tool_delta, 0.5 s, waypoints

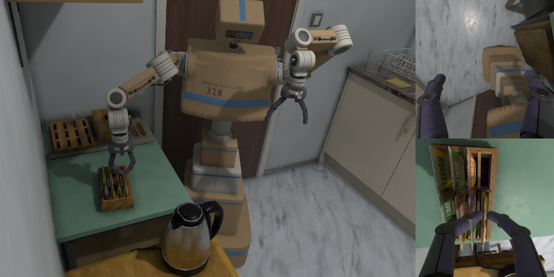R -243 836 1016, 4 100 1, 95 -4 32, 6, tips 0 -12 145, 0 11 146. L 367 599 1115, 0 100 0, -100 0 0, 126, tips 0 75 146, 0 -74 147. Base. Camera 937, 6 54 84, 99 -10 0

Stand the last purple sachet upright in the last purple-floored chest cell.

R559462481500500498503t500498500i500502500 L500500500 B500500500
